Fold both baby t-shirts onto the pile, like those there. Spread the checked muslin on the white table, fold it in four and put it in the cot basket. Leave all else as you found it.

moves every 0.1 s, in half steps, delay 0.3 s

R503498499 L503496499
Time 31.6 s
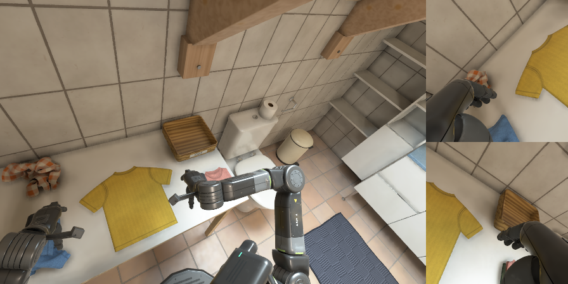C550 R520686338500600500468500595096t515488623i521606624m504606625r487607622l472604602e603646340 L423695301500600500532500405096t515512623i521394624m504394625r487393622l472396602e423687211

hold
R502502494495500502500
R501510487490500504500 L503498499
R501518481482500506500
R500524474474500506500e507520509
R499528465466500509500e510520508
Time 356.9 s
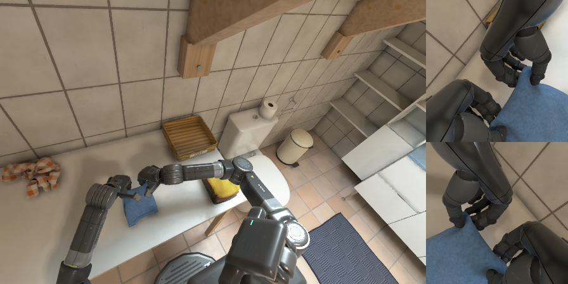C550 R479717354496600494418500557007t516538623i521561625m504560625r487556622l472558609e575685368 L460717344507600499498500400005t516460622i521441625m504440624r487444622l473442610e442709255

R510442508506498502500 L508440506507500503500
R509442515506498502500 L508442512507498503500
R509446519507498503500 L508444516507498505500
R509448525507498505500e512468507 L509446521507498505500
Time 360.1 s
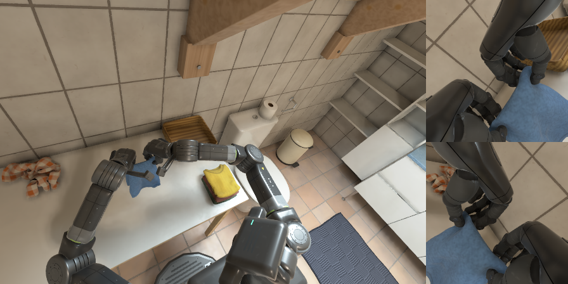C550 R483683365489599509415486552007t516539623i521561625m504560625r487556622l472558609e581667371 L464683354499599514502514401005t516460622i521440625m504440624r487444622l473442610e443693274

B466447499
B466447499
B469452499
B474459500
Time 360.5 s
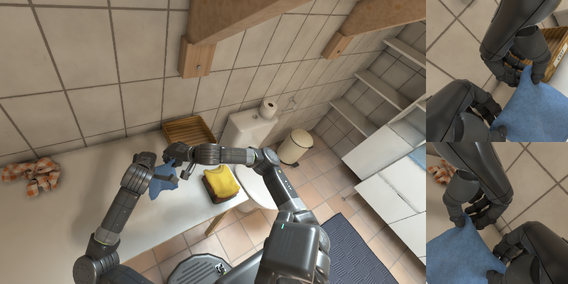C550 R504682364488599509416485552007t516539623i521561625m504560625r487556622l472558609e601667371 L486682353498599514501514401005t516460622i521440625m504440624r487444622l473442610e462693274

B481469500
B488480500
hold
L490502498501500498500
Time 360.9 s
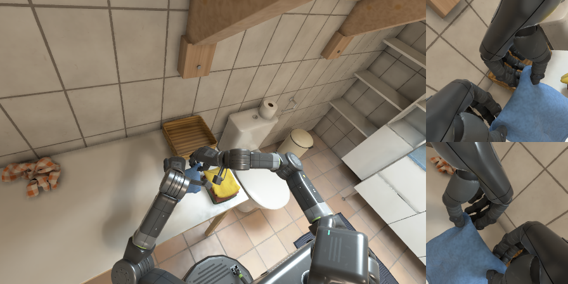C550 R529682363488599509416485552007t516539623i521561625m504560625r487556622l472558609e625667369 L511682352498599514501514401005t516460622i521440625m504440624r487444622l473442610e486693272

hold
hold
hold
hold
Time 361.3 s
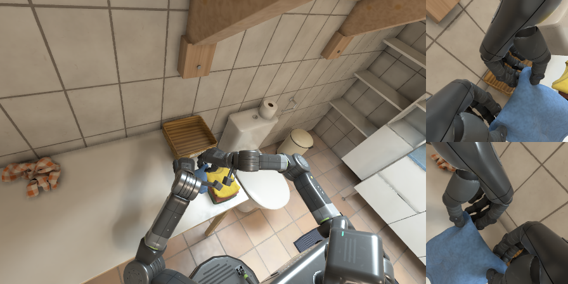C550 R534683363489599509416486552007t516539623i521561625m504560625r487556622l472558609e630667369 L515683352499599514501514401005t516460622i521440625m504440624r487444622l473442610e492694272

hold
hold
hold
R503498499 L503498499
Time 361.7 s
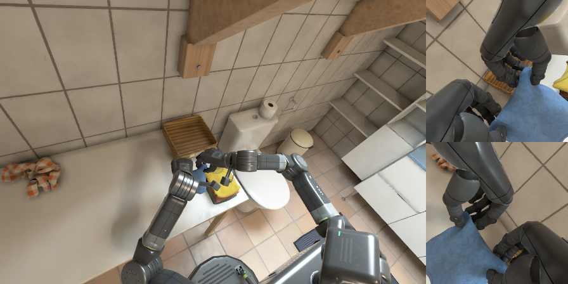C550 R534682363488599509416486552007t516539623i521561625m504560625r487556622l472558609e630667369 L515682352499599515501515401005t516460622i521440625m504440624r487444622l473442610e492694272

hold
hold
hold
hold
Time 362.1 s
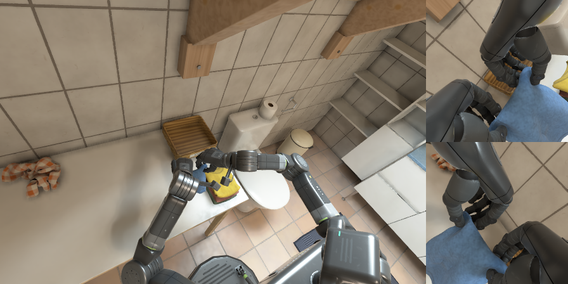C550 R534683363489599509416486552007t516539623i521561625m504560625r487556622l472558609e630667369 L515683352499599514501514401005t516460622i521440625m504440624r487444622l473442610e492694272

hold
hold
R510496513502500501500 L507496509502500501500
R517496527504500502500 L514496523503498503500
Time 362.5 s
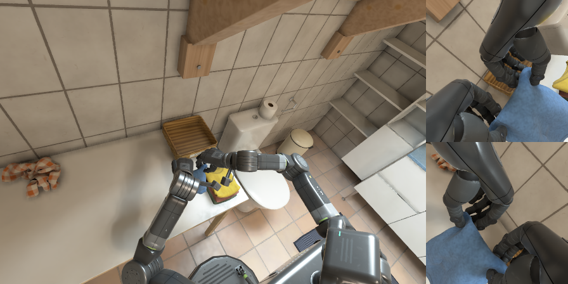C550 R534682363489599509416486552007t516539623i521561625m504560625r487556622l472558609e630667369 L515682352499599514501514401005t516460622i521440625m504440624r487444622l473442610e492694272

R524496536505500504500 L520494535505498504500
R525494539507500505500 L521494537507500505500
R525494543507500505500 L524496541507500503500
R527494544507500503500 L524496541507500503500
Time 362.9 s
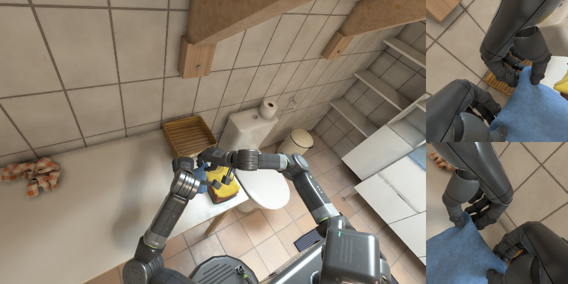C550 R535682366488599510416484552007t516539623i521561625m504560625r487556622l472558609e634668370 L517682355498599516502516401005t516460622i521440625m504440624r487444622l473442610e494693275

R530496547507500503500 L527496544507500505500
R532496548507500505500 L528494547508500506500
R532496548508500506500 L531496545508500506500
R534496549508500506500 L531496545509500504500
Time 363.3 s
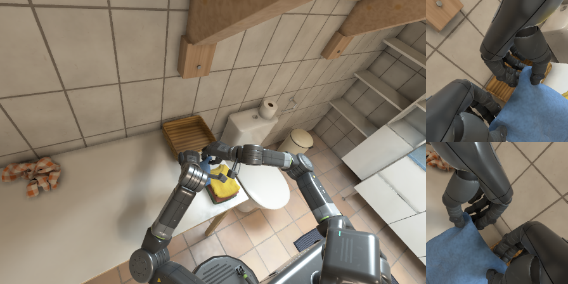C550 R539682374485598514416480551007t516539623i521561625m504560625r487556622l472558609e639669371 L521682363496598520501520402005t516460622i521440625m504440624r487444622l473442610e496693280

R533496546509500504500 L530496543509500504500
R535496545507500503500 L530498543509500504500
R535498541507500503500e542502503 L531498539507500505500
R535498541507502505500 L532498537507500505500t500495499
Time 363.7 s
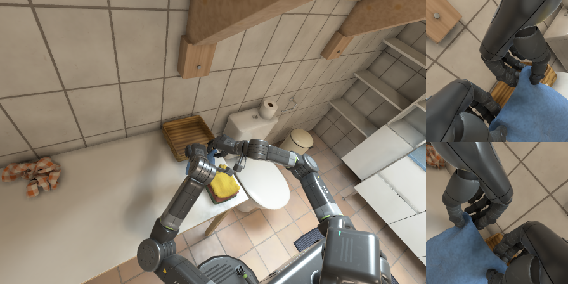C550 R545681384482597519417475550007t516539623i521561625m504560625r487556622l472558609e647671373 L527681373493597525500525403004t516460622i521440625m504440624r487444622l473442610e501692286

R534498538507502505500 L531498535507500503500
R533500535507500505500 L530502532507500503500l500501500
R530500532507500503500 L528502531507498503500t500495498i499507498m500502499r500501500
R529502529507500503500 L527500529507498505500
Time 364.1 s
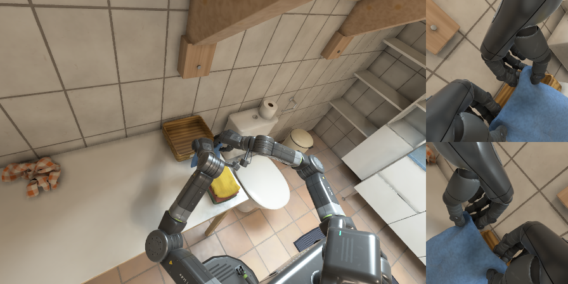C550 R552681393480595524418470548007t516539623i521561625m504560625r487556622l472558609e655672373 L533681382490595529499529404004t516460622i521440625m504440624r487444622l473442610e506691292

R528502527506500502500 L524502525507500505500
R527502524506500502500 L523502523i500507498m500503500
R526502522506500502500 L520502519506500502500
R523502518 L520502515
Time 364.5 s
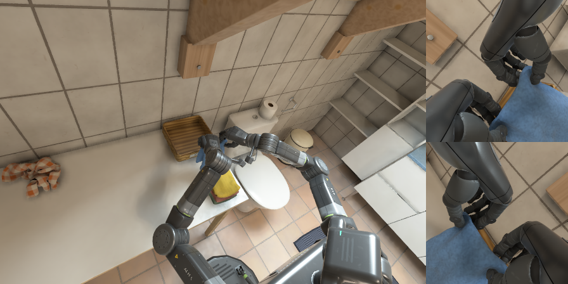C550 R558682401477593528419466547007t516539623i521561625m504560625r487556622l472558609e663674373 L539682390487593534499534406004t516460622i521440625m504440624r487445622l472443610e512691297

R520500515504500502500 L517502511504500502500t500494498l500501500
R516500513 L513502510504500502500
L507500505
R504498502 Li499508498
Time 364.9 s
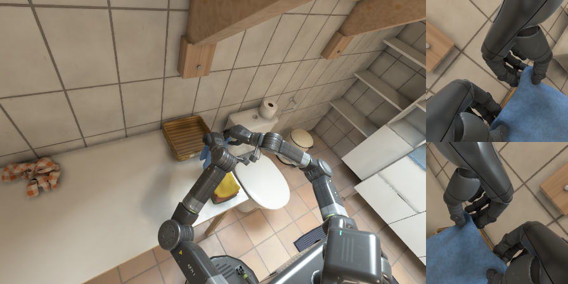C550 R562683405476592530419464546007t516539623i521561625m504560625r487556622l472558609e667675372 L543683394486592536498536407004t516460622i521440625m504441625r487445622l472443610e515691299

hold
Lr500501500
Lt500493498
Lm500503499
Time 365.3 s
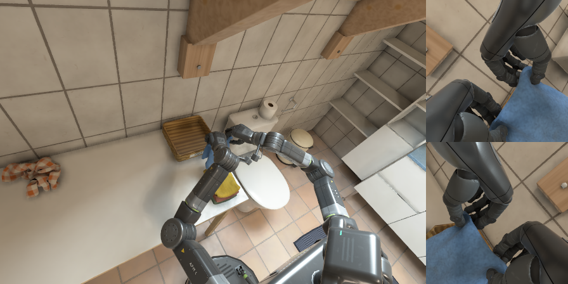C550 R564683407475592531419463546007t516539623i521561625m504560625r487556622l472558609e669676372 L546683396485592537498538407004t516460622i521440625m504441625r487445622l472444610e516692300

hold
Ll500501500
Lr500501500
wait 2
R500508500502500501500 L496510498
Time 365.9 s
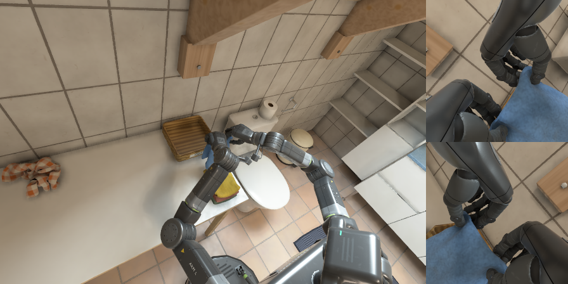C550 R564683407475592531419463546007t516539623i521561625m504560625r487556622l472558609e669676372 L546683396485591538498538407004t516460623i521440626m504441625r487447622l472445610e516692300

R497520503 L496522500502500501500
R496530505502500501500 L493530501
R497528503504502502500 L493528501502500501500m500503499
R497528501 L496526500502500501500
R498526499503500503500 L496526498504500502500i500509498
